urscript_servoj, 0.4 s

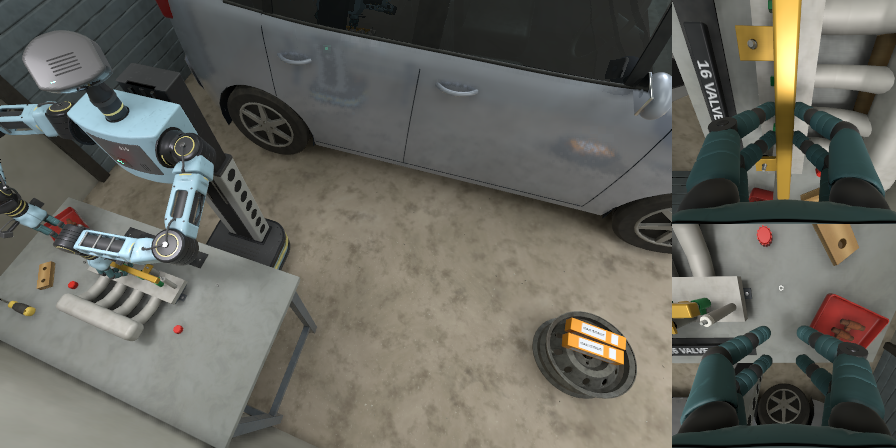R joints 105 75 -107 129 -89 85 -36, 372 -269 1000, 0 1 -100, -1 -100 -1, 26, tips 18 -21 131, 19 21 131, -19 22 131, -19 -22 131. L joints 74 19 -85 101 -105 92 81, 404 0 943, 0 0 -100, 100 -1 0, 13, tips 18 15 131, 19 -14 131, -19 -14 130, -19 15 131. Torso joints 741. Base. Camera 511 877 1950, -42 -21 -88, -34 94 -6
servoj([1.8315, 1.3173, -1.8726, 2.2541, -1.5505, 1.4870, -0.6298]) # right
rq_move(195) # right
set_thumb([0.018, -0.021, 0.131]) # right
set_index([0.019, 0.021, 0.131]) # right
set_middle([-0.019, 0.022, 0.131]) # right
set_ring([-0.019, -0.022, 0.131]) # right
servoj([1.2955, 0.3303, -1.4870, 1.7685, -1.8275, 1.6133, 1.4160]) # left
rq_move(225) # left
set_thumb([0.018, 0.015, 0.131]) # left
set_index([0.019, -0.014, 0.131]) # left
set_middle([-0.019, -0.014, 0.130]) # left
set_ring([-0.019, 0.015, 0.131]) # left
set_torso([0.741])
set_base([0.000, 0.000, 0.0000])

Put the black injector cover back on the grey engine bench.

rq_move(196) # right
servoj([1.2872, 0.3286, -1.4948, 1.7611, -1.8375, 1.6026, 1.4126]) # left
rq_move(255) # left
set_thumb([0.019, -0.008, 0.120]) # left
set_index([0.019, 0.024, 0.105]) # left
set_middle([-0.019, 0.022, 0.106]) # left
set_ring([-0.019, -0.021, 0.107]) # left
set_base([0.000, 0.000, 0.0001])
